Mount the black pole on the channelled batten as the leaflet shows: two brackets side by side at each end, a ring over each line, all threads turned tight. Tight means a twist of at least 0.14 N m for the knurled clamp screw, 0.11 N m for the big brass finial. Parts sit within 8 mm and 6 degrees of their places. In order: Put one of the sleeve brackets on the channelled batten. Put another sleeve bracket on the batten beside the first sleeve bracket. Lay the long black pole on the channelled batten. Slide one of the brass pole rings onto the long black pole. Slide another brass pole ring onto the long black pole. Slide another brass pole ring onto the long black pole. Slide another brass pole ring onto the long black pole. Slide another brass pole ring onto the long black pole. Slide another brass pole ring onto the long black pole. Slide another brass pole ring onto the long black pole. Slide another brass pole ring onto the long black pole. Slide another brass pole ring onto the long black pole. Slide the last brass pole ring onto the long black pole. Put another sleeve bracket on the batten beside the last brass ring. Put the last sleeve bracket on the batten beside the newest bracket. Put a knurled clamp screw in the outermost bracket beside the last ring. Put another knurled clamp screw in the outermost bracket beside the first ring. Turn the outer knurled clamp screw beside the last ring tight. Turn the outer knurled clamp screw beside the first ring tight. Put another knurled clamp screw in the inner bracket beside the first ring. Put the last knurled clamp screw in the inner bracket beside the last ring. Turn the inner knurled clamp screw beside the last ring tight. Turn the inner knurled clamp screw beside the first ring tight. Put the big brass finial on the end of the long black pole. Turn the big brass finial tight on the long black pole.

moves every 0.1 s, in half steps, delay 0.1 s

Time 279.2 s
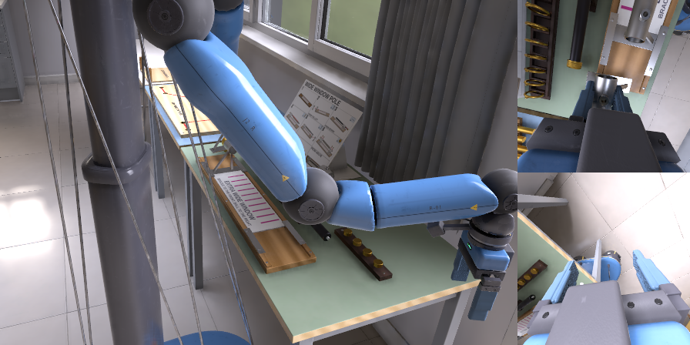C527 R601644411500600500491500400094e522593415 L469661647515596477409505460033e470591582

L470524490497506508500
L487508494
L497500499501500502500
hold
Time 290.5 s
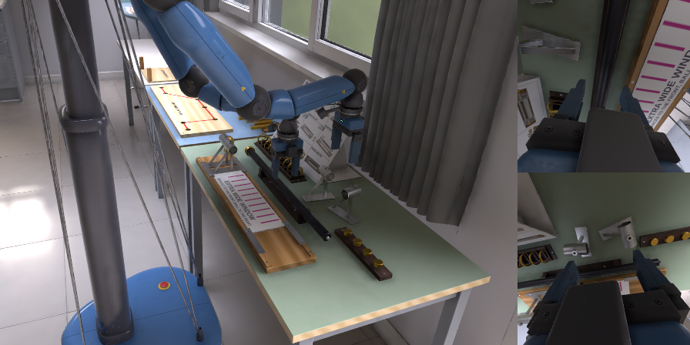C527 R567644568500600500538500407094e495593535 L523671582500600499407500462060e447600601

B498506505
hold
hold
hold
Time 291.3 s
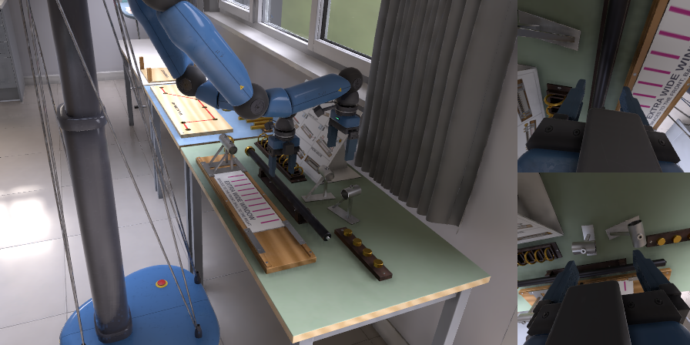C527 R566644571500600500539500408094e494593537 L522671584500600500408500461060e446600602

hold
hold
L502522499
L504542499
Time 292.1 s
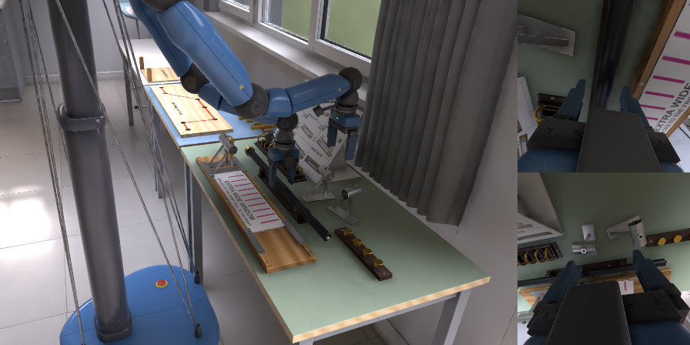C527 R566644571500600500539500408094e494593537 L523684583499600500407499462060e451597601

L500520500
hold
hold
L500498500500500500460
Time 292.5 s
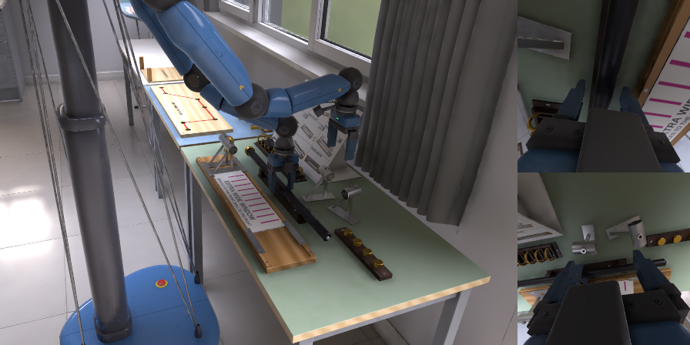C527 R566644571500600500539500408094e494593537 L523687583500600500407500462060e452596601

L500498500500500500460
L500500500500500500460
L500500500
L500498500500500500463
hold
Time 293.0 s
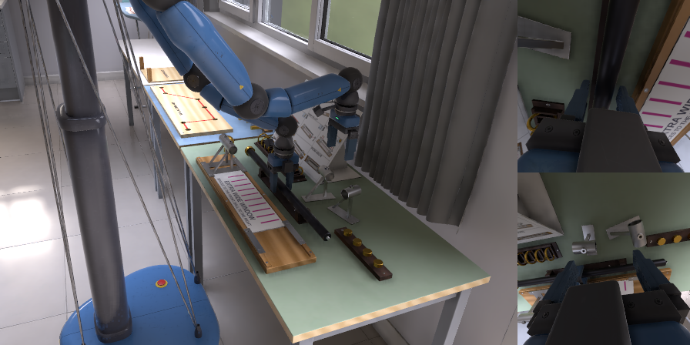C527 R566644571500600500539500408094e494593537 L523687583500600500407500462033e452596601

hold
hold
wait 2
L500478500
L499458503
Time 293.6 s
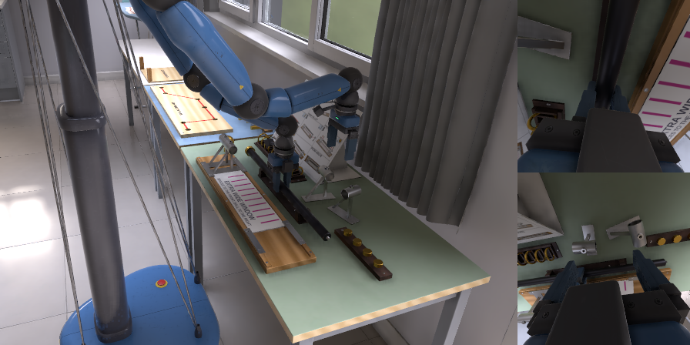C527 R566644571500600500539500408094e494593537 L523686583499600500407499462027e451597601

L497446514
L489442532
L480444555
L473452575
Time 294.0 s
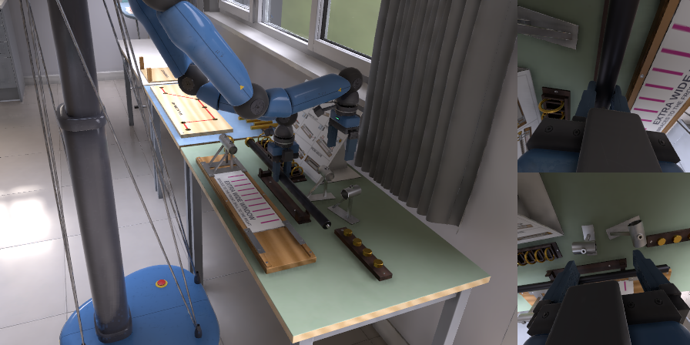C527 R566644571500600500539500408094e494593537 L522675588500600500407500463027e443602605

L471462586
L471468591
L469472591
L467476592
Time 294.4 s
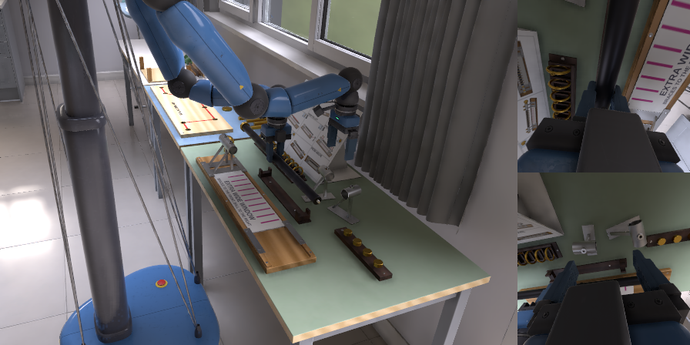C527 R566644571500600500539500408094e494593537 L515667607500600499407500463027e434606612

L467480592
L465482593
L465486593
L465488593
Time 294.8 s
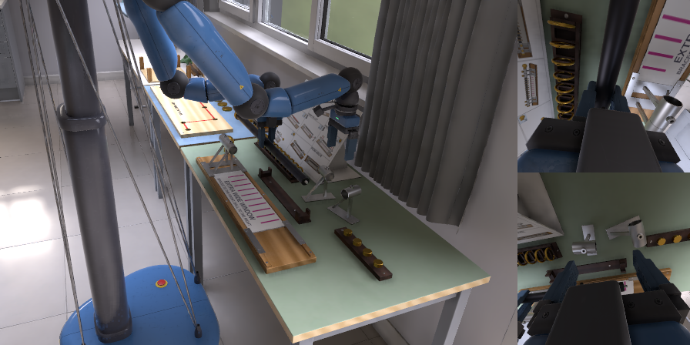C527 R566644571500600500539500408094e494593537 L508663627500600499407500463027e428608617

L463488594
L463488594
L461492592
L461494592
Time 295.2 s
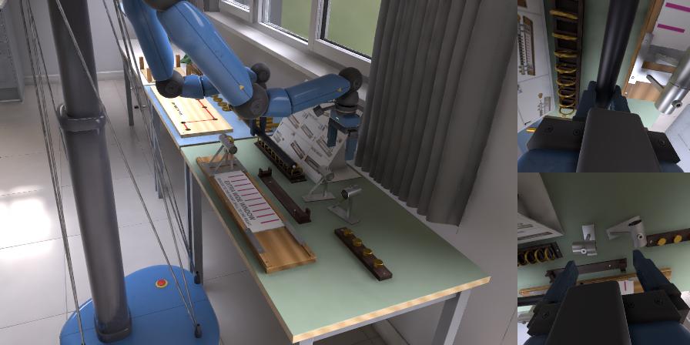C527 R566644571500600500539500408094e494593537 L499661648500600499407499463027e424609621

L460494591
L458494591
L458496591
L458496591
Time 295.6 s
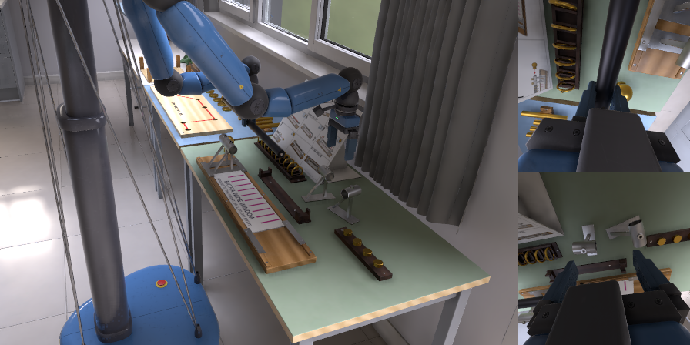C527 R566644571500600500539500408094e494593537 L490660668500600499407499463027e423608626

L455498590
L453498589
L450500588
L448502587
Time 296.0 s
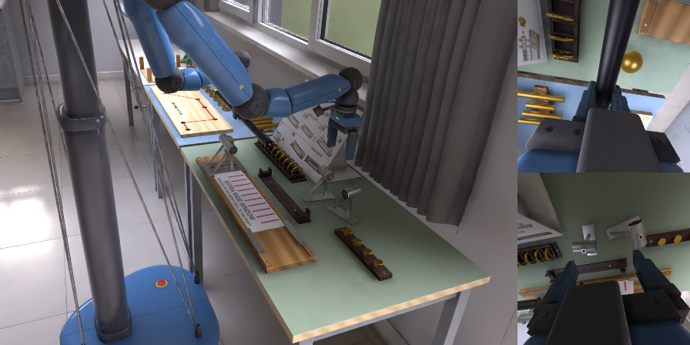C527 R566644571500600500539500408094e494593537 L480660687500600499407499463027e423607633

L447502585
L444502582
L438504579
L432508573
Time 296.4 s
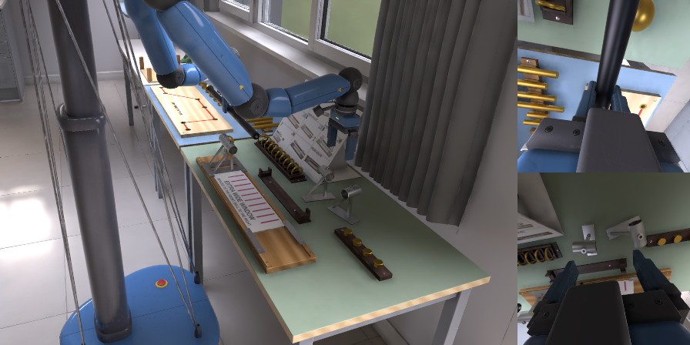C527 R566644571500600500539500408094e494593537 L468661705500600499407499463027e422605641

L426510565
L419512551
L414512527
L413514502
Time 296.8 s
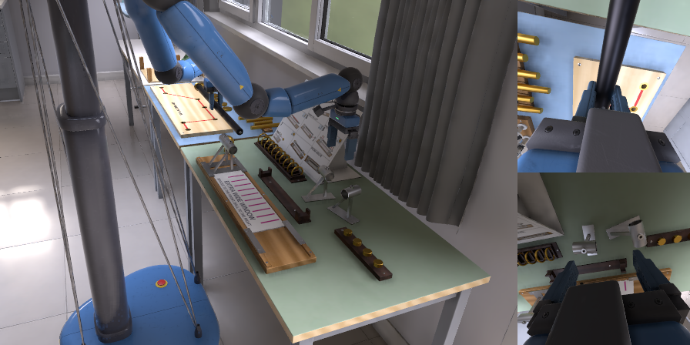C527 R566644571500600500539500408094e494593537 L451664718500600499407500463027e417605645

L428512487
L452508480
L477502485
hold
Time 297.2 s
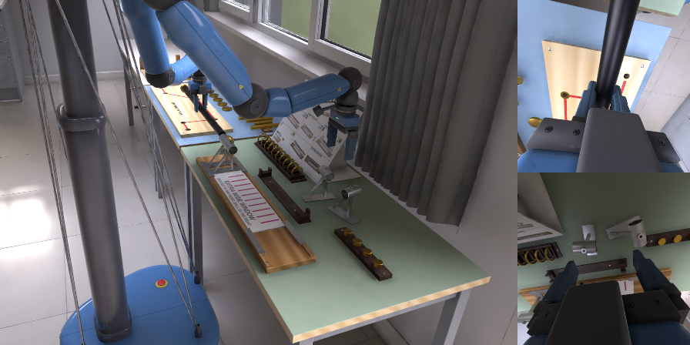C527 R566644571500600500539500408094e494593537 L437667715500600500407500462027e412607639

hold
hold
L499496498
L500496494
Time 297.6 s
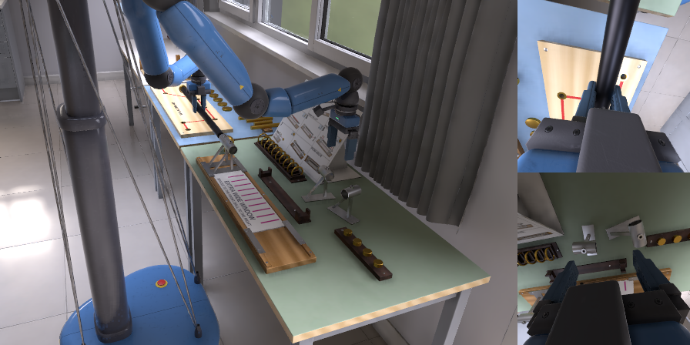C527 R566644571500600500539500408094e494593537 L437668715499600500407499462027e412607639

L503498490
L505498490
L505498490
L505498490
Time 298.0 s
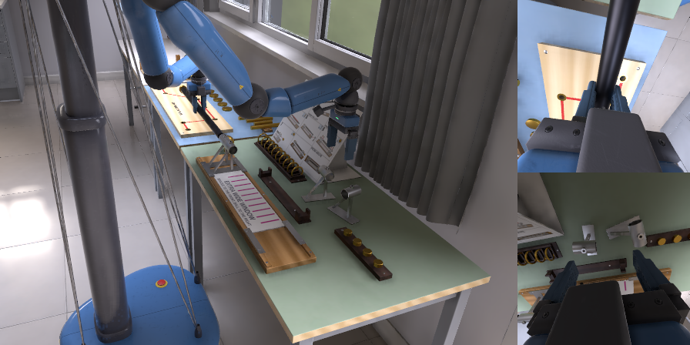C527 R566644571500600500539500408094e494593537 L438668714499600500407500462027e412608638

L505498490
L503496490
L502496489
L504496488
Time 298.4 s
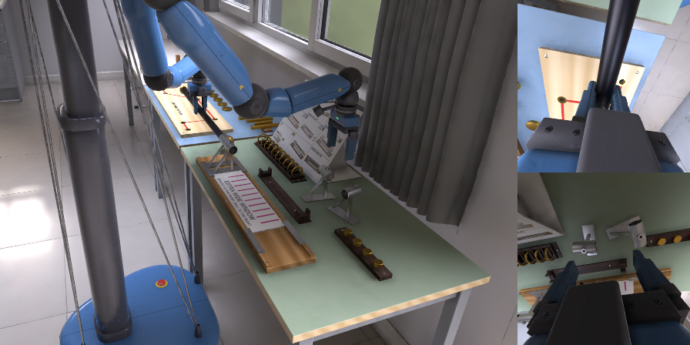C527 R566644571500600500539500408094e494593537 L439668712499600500407499462027e411608636

L505496490
L505496490
L503498490
L503498490
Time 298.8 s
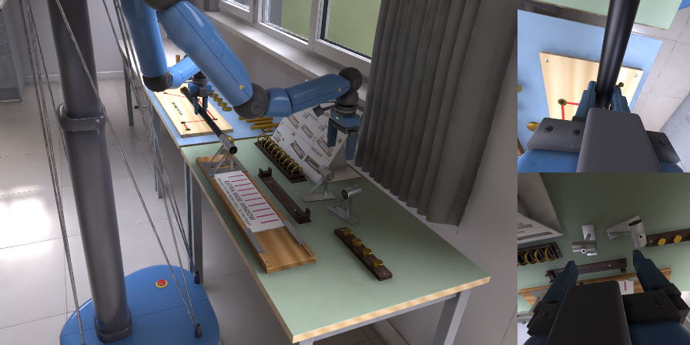C527 R566644571500600500539500408094e494593537 L440668709499600500407499462027e411608634

L503496490
L502496493
hold
hold
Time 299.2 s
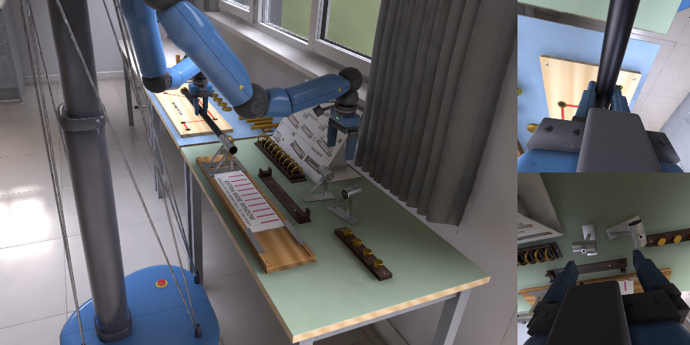C527 R566644571500600500539500408094e494593537 L440668708499600500407499462027e411609633

L507496484
L513496472
L514498465
L513498463
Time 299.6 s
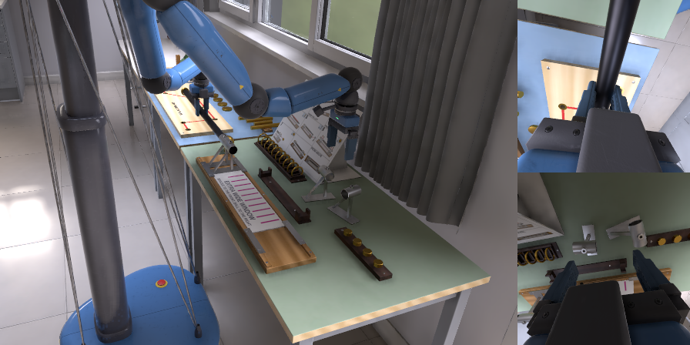C527 R566644571500600500539500408094e494593537 L442668704499600500407499462027e410610630

L513496463
L513496463
L515498462
L518498457
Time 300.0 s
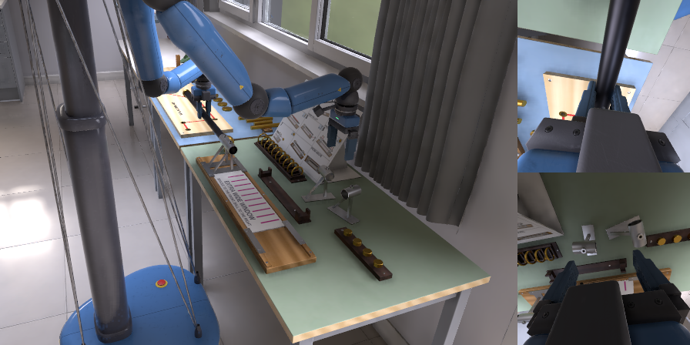C527 R566644571500600500539500408094e494593537 L445668696499600500407499462027e409611624

L523496442
L529496426
L531498419
L531498419
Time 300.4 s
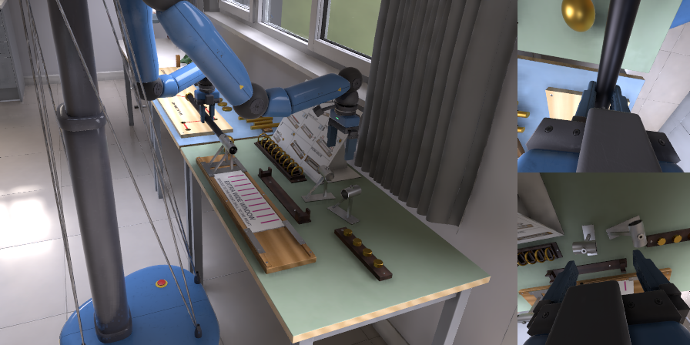C527 R566644571500600500539500408094e494593537 L451667682499600500407499462027e405611615

L532498421
L532498421497500499500
L534498421
L534496421
